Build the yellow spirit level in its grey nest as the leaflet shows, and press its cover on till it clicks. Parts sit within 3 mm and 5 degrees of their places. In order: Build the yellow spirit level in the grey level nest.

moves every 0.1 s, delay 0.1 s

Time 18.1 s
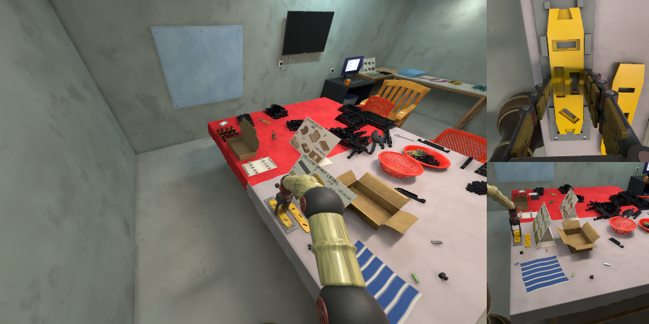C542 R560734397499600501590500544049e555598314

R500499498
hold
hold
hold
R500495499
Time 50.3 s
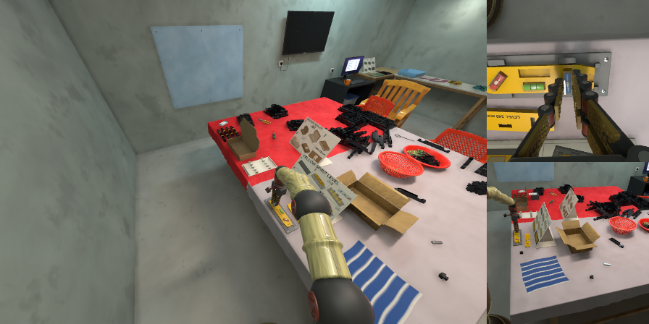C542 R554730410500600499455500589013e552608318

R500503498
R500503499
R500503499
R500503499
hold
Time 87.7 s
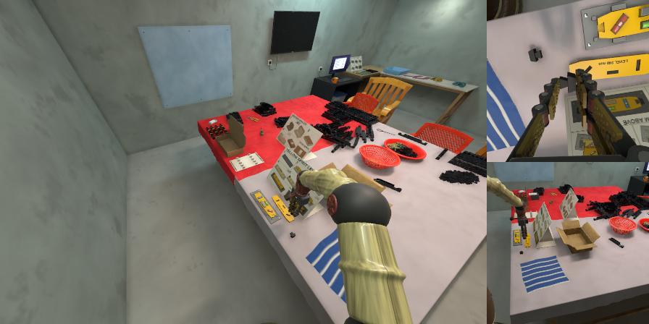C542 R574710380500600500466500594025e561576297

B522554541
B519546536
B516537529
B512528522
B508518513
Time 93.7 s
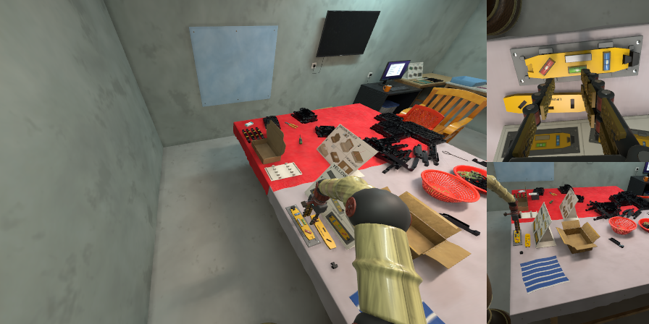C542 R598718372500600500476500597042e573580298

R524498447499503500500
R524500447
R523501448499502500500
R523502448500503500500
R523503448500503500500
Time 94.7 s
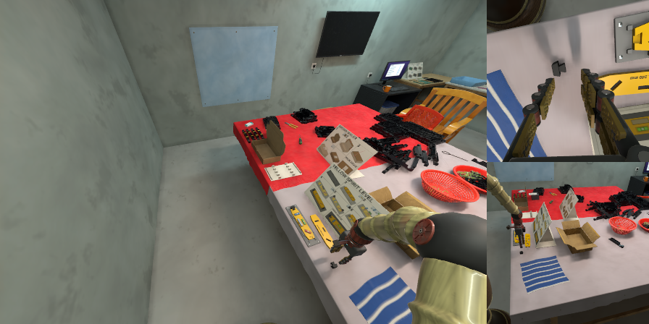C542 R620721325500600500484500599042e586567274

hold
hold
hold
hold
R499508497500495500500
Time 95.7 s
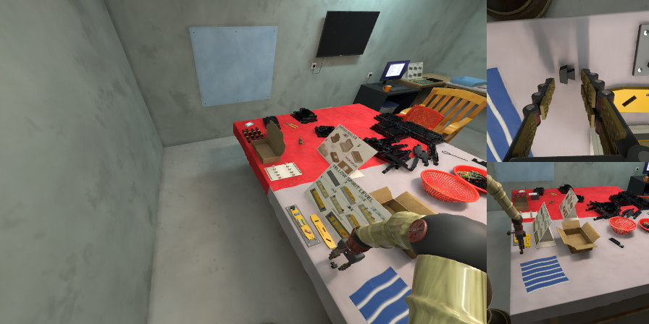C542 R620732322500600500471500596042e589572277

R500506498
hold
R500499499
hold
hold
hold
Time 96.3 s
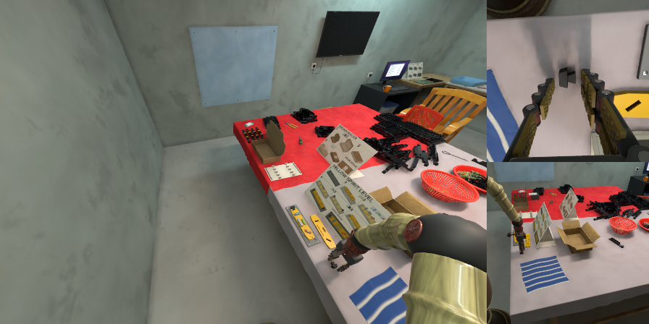C542 R620735322500600500472500596042e590575278

R500498499500500500477
hold
hold
hold
hold
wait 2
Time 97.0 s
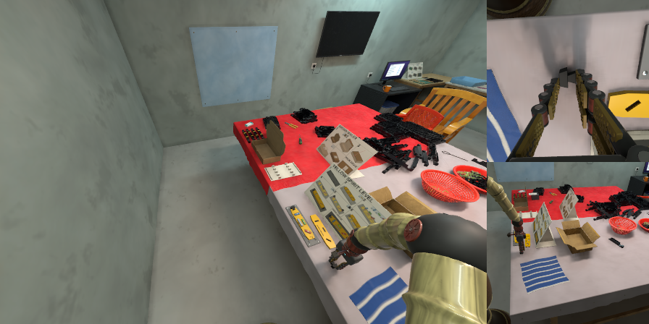C542 R620734322500600500472500596026e590575278

hold
R500499499500500500491
hold
R500494499
R500486499
R498475503
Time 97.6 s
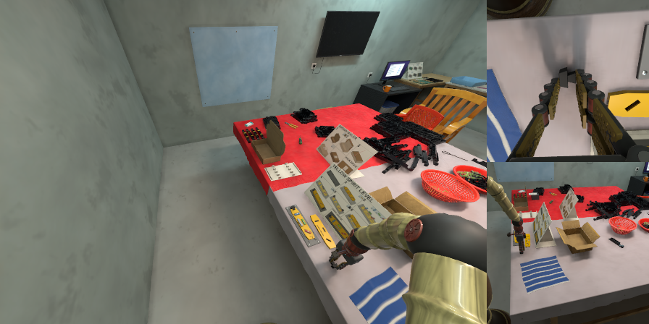C542 R620733322500600500472500596025e590574278

R495466509500499500500
R488468521
R480480536
R474493546
R473498550500499501500
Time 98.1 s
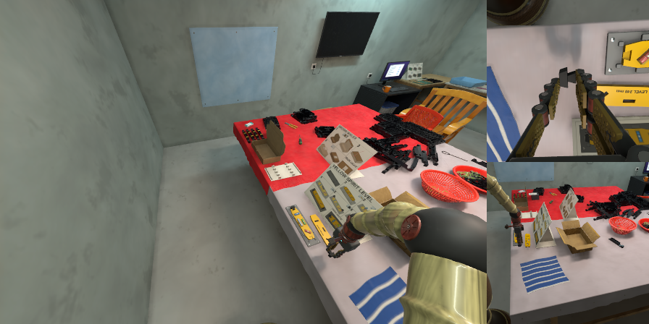C541 R614721334501600500471500596025e583568278

R474501546
R477504540
R483510528501499500500
R491515516
R497514505
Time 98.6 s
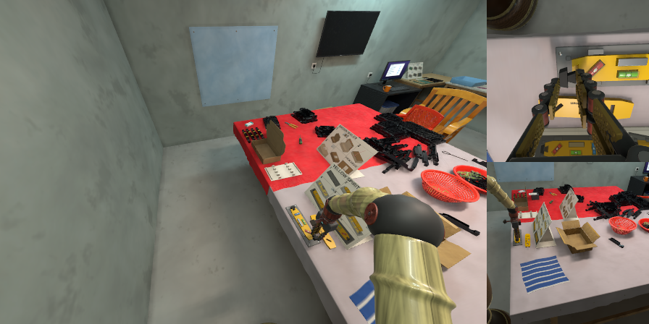C542 R602724354500600499469501595025e577575289

R500507500
hold
hold
hold
R500500499
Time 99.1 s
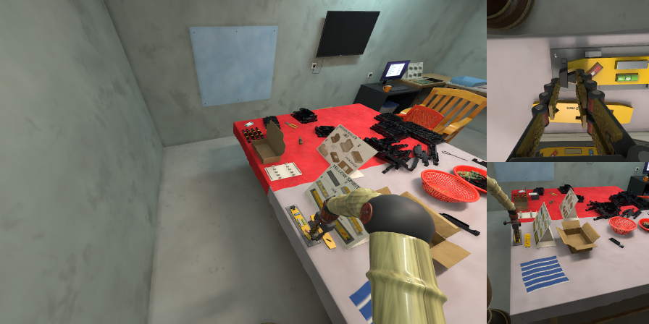C542 R602727355500600500469500595025e577578292

R500502499
R501503498
R501503498501501500500
R500503498
R500503499
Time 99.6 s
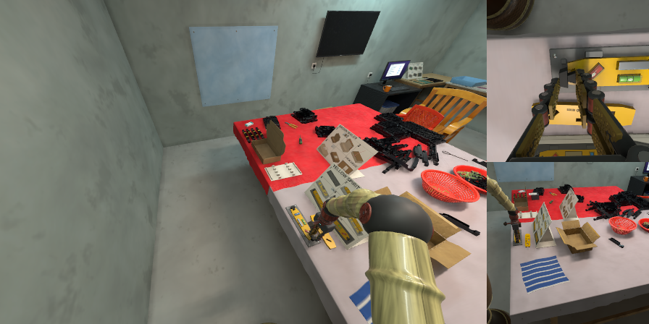C542 R602729354500600500470500595025e578579292

R500504499
R500504499
R500504498
R500503499
R500502499
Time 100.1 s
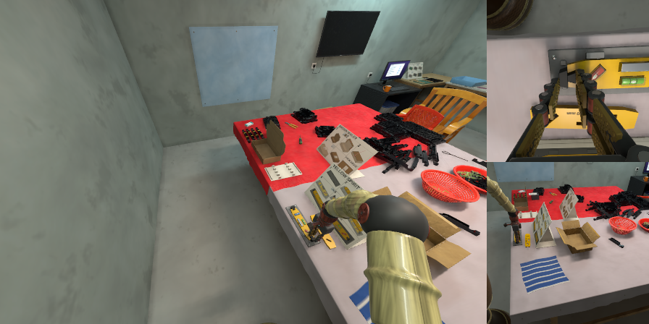C542 R602732355500600500470500595025e578580293

R500498499
hold
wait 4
R500498499500500500510
R500498499500500500505
hold
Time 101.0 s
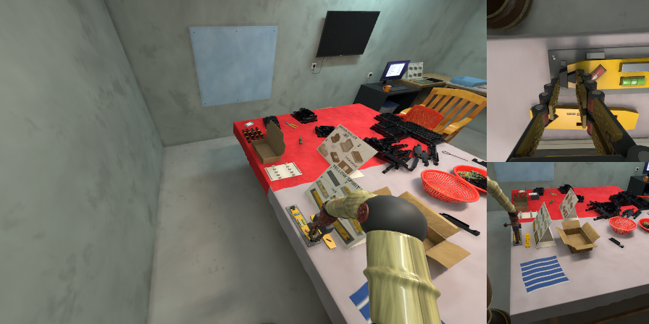C542 R602732355500600500470500595025e578581293

hold
hold
R500493498
R500485498500500500540
R501477500500496500540
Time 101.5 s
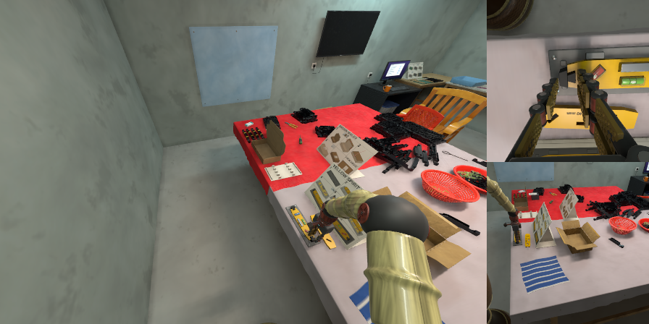C542 R602731354500600500470500595030e578580293

R502473501500490501540
R505476504500481501540
R510485507500473500540
R513493510500469500540
R515498511500468500536
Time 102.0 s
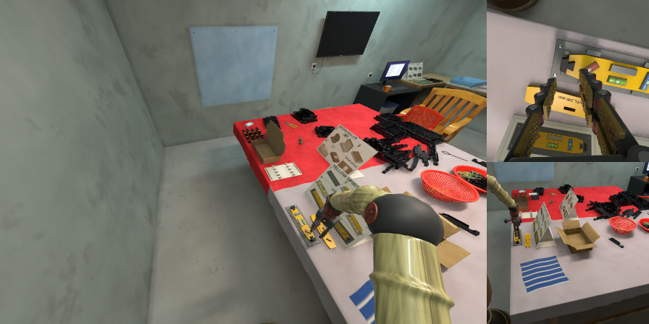C542 R605721357500600500442500581040e578575290

R515500511500468500500
R515500512500468500500
R515500512500468501500
R515501511501468501500
R516501511501468500500
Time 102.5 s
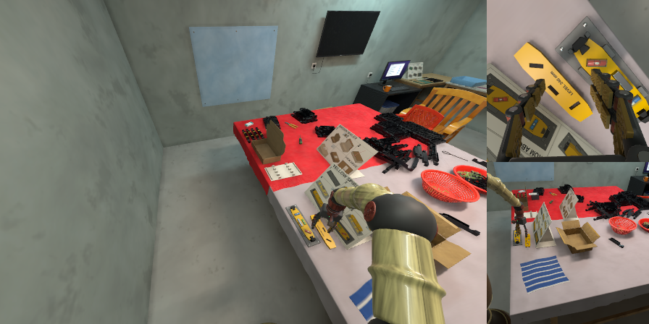C542 R612722364499600499407500536072e581580293

R515501511501468500500
R514500511501470500500
R513501510501473500500
R510501507501480499500
R505501502
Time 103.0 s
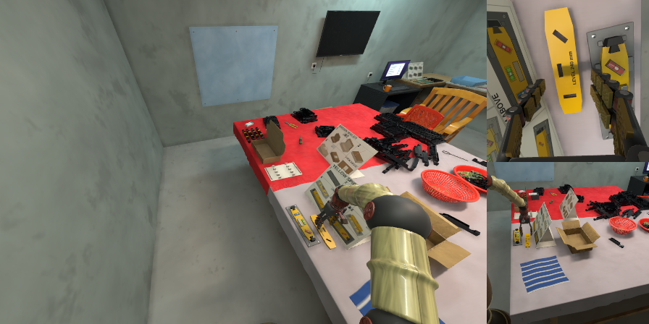C542 R619723370499600500401499483072e585585296

hold
R500497499500500500500
hold
hold
R500499498
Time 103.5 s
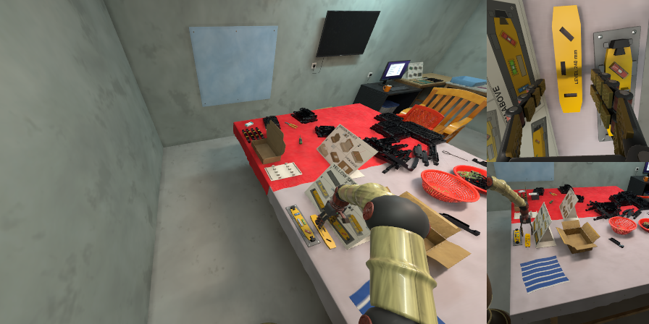C542 R620723370500600500402500479072e586586297

hold
hold
R501498498
R501499498
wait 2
R500498498
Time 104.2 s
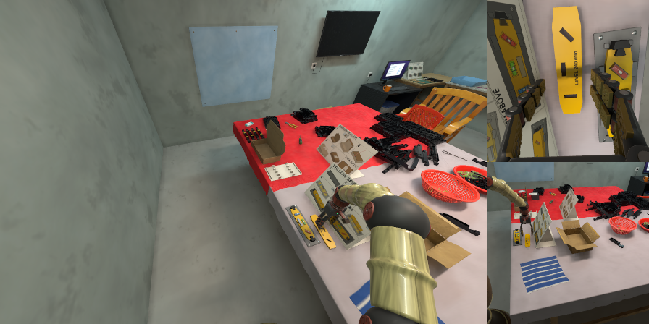C542 R620724370500600500402500479072e586586297

R500500497
R500508494500499500500
R500517491
R500523492500498500500
R500522495
R500518497
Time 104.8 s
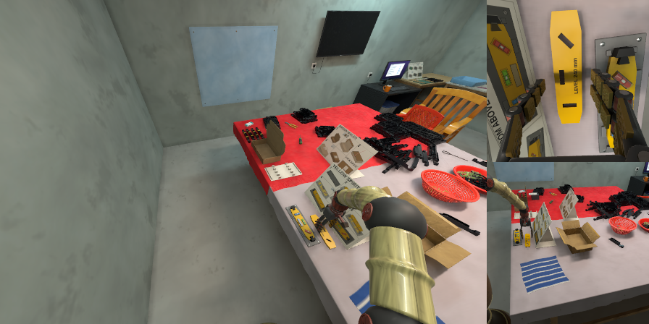C542 R620730368500600500403500477072e587589298

R500512498
R500506498
hold
hold
hold
hold
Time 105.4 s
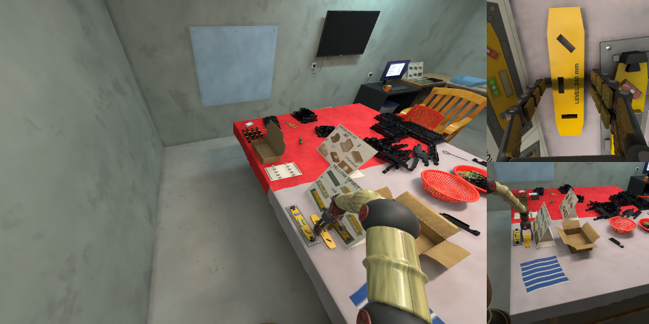C542 R620736367500600500403500477072e588593300

hold
R501498500
hold
hold
hold
R500498499500500500471
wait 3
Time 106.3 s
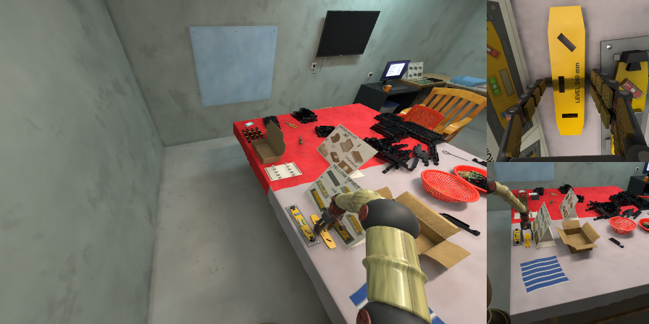C542 R620736367500600500403500477072e588593300

hold
hold
hold
hold
hold
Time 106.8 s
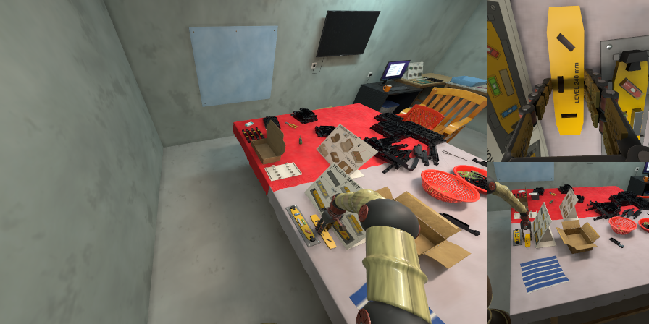C542 R620736367500600500403500477049e588593300

hold
R500496498501500500490
R500489498
R499479499
R495470502500499500500
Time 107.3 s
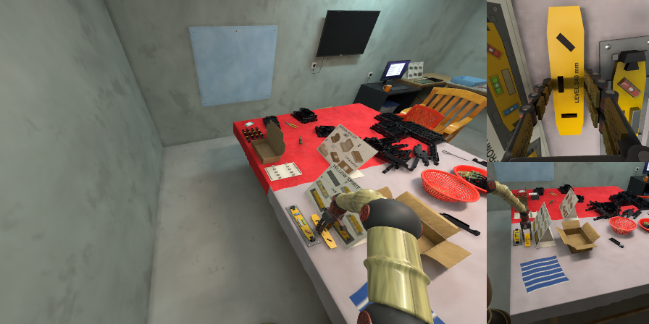C542 R620734367500600501403500477049e588592299

R487467504499498500500
R473475510499497500500
R460485515500497500500
R455492517500497500500
R456493517500497501500
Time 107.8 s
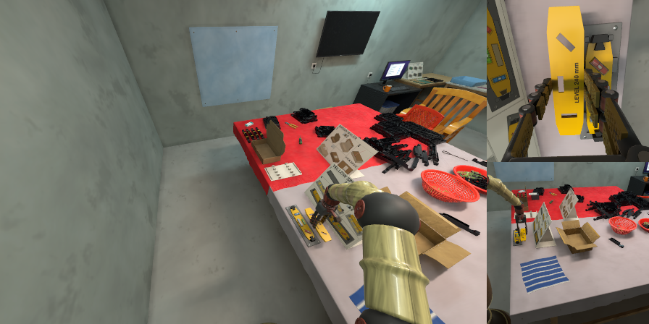C542 R607723373501600500404501473049e580584298

R461496514500497501500
R469501510
R482509505
R493513502
R499509499
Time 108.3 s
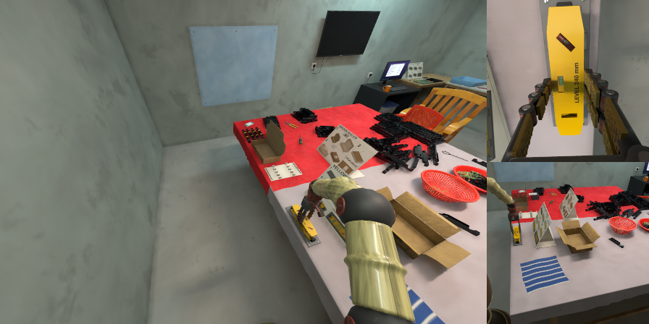C542 R592724379500600499405500470049e572585302

R500501499
hold
hold
R500499499
R501501499
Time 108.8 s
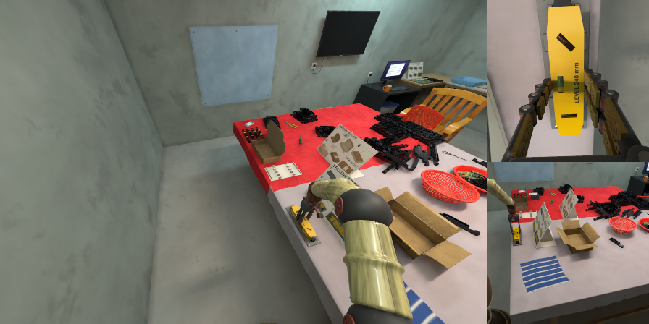C542 R591726379500600500405500470049e571587303

R501502499
R501502498
R500502498
R500503498
R500503499
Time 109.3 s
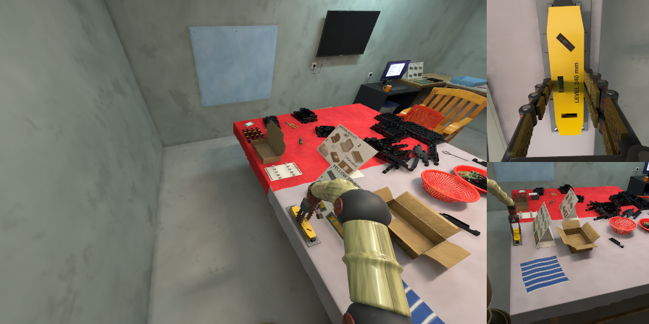C542 R592728378500600500405500470049e572588303

R500503499
R500502499
R500502499
R501502499
R501503498
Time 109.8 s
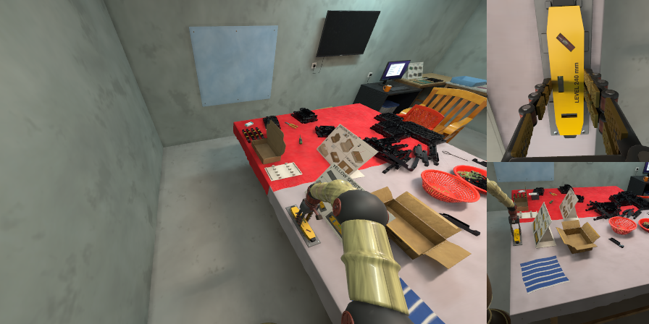C542 R592731379500600500405500470049e572589304

R500502498
R500498499
hold
hold
R500498498
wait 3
R500500499
R500502499
